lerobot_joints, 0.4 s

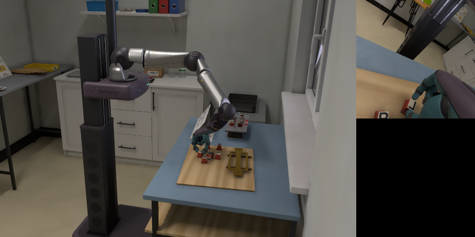R joints -12 91 -60 66 59 95 152, 487 -146 42, 0 0 -100, -94 33 0, 10, tips 15 29 124, 16 65 124, 6 43 73, -10 40 65, -21 39 59. Torso joints 845. Base. Camera 750 -1660 750, -22 91 -34, 97 24 1
{"j1.pos": -11.9, "j2.pos": 91.5, "j3.pos": -60.2, "j4.pos": 65.5, "j5.pos": 59.5, "j6.pos": 94.7, "j7.pos": 152.0, "grip.pos": 11, "thumb_x.pos": 15.3, "thumb_y.pos": 29.1, "thumb_z.pos": 123.6, "index_x.pos": 16.0, "index_y.pos": 65.4, "index_z.pos": 124.4, "middle_x.pos": 5.9, "middle_y.pos": 43.1, "middle_z.pos": 72.9, "ring_x.pos": -10.0, "ring_y.pos": 40.3, "ring_z.pos": 65.4, "little_x.pos": -21.3, "little_y.pos": 39.3, "little_z.pos": 58.6, "t1.pos": 845.3, "forward.pos": 0.0, "left.pos": 0.0, "turn_left.pos": 0.0}

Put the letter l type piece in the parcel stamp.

{"j1.pos": -11.8, "j2.pos": 92.0, "j3.pos": -59.8, "j4.pos": 65.3, "j5.pos": 59.6, "j6.pos": 94.2, "j7.pos": 152.0, "grip.pos": 17, "thumb_x.pos": 15.4, "thumb_y.pos": 24.3, "thumb_z.pos": 124.7, "index_x.pos": 15.1, "index_y.pos": 68.5, "index_z.pos": 125.3, "middle_x.pos": 5.9, "middle_y.pos": 43.2, "middle_z.pos": 74.7, "ring_x.pos": -10.0, "ring_y.pos": 40.4, "ring_z.pos": 65.4, "little_x.pos": -21.1, "little_y.pos": 39.1, "little_z.pos": 58.6, "t1.pos": 845.4, "forward.pos": 0.0, "left.pos": 0.1, "turn_left.pos": 0.0}
